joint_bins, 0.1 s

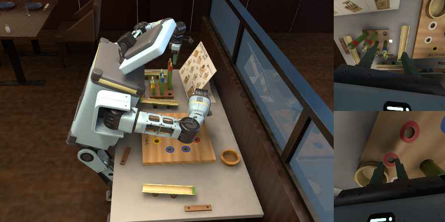R joints 100 9 -87 83 -103 89 -62, 492 11 84, 0 0 -100, -70 -71 0, 29. L joints 127 72 -78 119 107 -109 36, 383 355 315, 0 -1 -100, -25 -97 1, 64. Torso joints 440. Base. Camera 169 -1192 1193, 9 76 -64, 100 -7 5

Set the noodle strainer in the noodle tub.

128 138 129 128 129 127 118 83 128 128 128 128 128 128 128 148 128 128 128 128
